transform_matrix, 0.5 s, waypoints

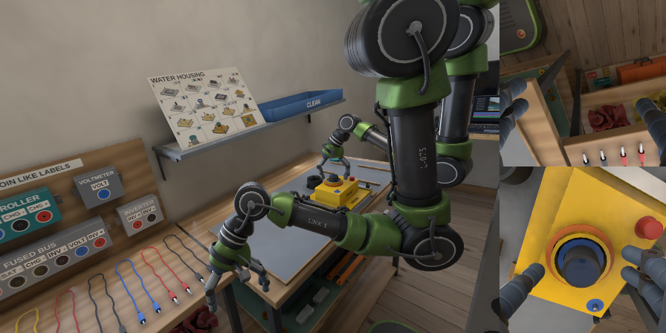R 441 -205 132, -2 -1 -100, -86 -51 2, 77, tips 0 -48 146, 12 46 147, -12 46 147. L 298 457 124, -1 1 -100, 33 94 1, 109, tips 0 64 146, 12 -63 147, -12 -63 147. Base. Camera -73 655 586, 74 -58 -35, -65 -74 -16
right matrix: 0.510 -0.860 -0.016 0.441 -0.860 -0.510 -0.013 -0.205 0.003 0.020 -1.000 0.132; gripper: 0.077; thumb: 0.000 -0.048 0.146; index: 0.012 0.046 0.147; middle: -0.012 0.046 0.147
left matrix: -0.945 0.328 -0.007 0.298 0.328 0.945 0.010 0.457 0.010 0.007 -1.000 0.124; gripper: 0.109; thumb: 0.000 0.064 0.146; index: 0.012 -0.063 0.147; middle: -0.012 -0.063 0.147
base: 0.000 0.000 0.000

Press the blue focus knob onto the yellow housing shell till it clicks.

right matrix: 0.527 -0.849 -0.033 0.471 -0.850 -0.525 -0.053 -0.225 0.028 0.056 -0.998 0.137; gripper: 0.056; thumb: 0.000 -0.037 0.146; index: 0.012 0.037 0.147; middle: -0.012 0.037 0.147
left matrix: -0.945 0.328 -0.007 0.299 0.328 0.945 0.011 0.457 0.010 0.008 -1.000 0.124; gripper: 0.110
